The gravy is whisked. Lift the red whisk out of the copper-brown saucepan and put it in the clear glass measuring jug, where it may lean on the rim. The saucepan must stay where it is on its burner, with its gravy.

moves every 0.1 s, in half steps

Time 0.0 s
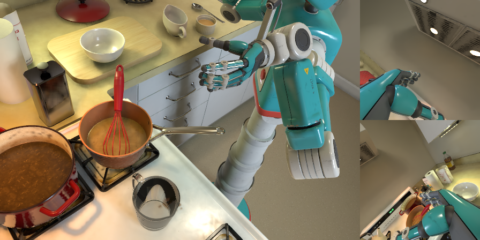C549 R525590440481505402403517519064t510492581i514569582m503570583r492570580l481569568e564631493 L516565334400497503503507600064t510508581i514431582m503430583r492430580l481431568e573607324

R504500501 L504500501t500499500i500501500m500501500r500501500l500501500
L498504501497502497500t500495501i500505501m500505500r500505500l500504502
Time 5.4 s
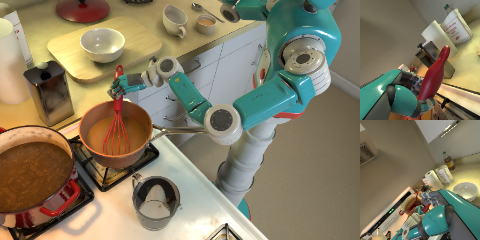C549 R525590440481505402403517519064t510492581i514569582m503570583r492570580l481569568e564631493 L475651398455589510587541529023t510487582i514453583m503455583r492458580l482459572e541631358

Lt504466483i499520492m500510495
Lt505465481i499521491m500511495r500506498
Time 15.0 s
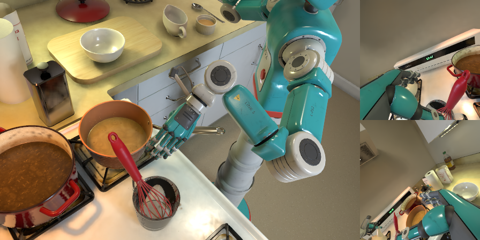C549 R525590440481505402403517519064t510492581i514569582m503570583r492570580l481569568e564631493 L503618337453588502536517592064t510508581i514430582m502430582r492429580l482432568e567612326

hold
hold
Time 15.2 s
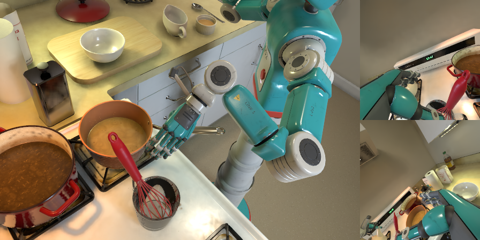C549 R525590440481505402403517519064t510492581i514569582m503570583r492570580l481569568e564631493 L503618337453588502536517592064t510508581i514430582m502430582r492429580l482432568e567612326

hold
hold
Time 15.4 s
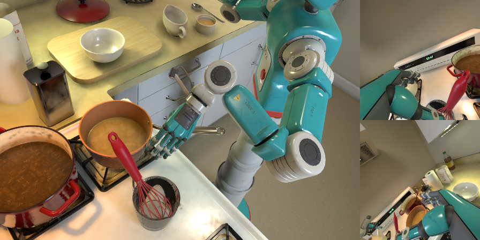C549 R525590440481505402403517519064t510492581i514569582m503570583r492570580l481569568e564631493 L503618337452588502536517592064t510508581i514430582m502430582r492429580l482432568e567612326

hold
hold
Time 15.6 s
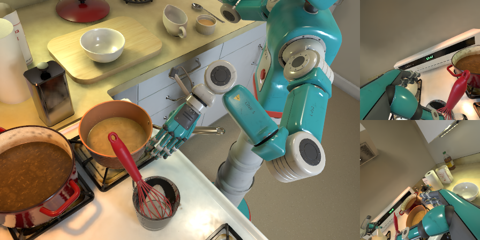C549 R525590440481505402403517519064t510492581i514569582m503570583r492570580l481569568e564631493 L503618337452588502536517592064t510508581i514430582m502430582r492429580l482432568e567612326

hold
hold
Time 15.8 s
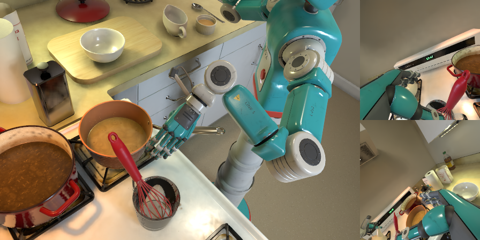C549 R525590440481505402403517519064t510492581i514569582m503570583r492570580l481569568e564631493 L503618337452588502536517592064t510508581i514430582m502430582r492429580l482432568e567612326

done
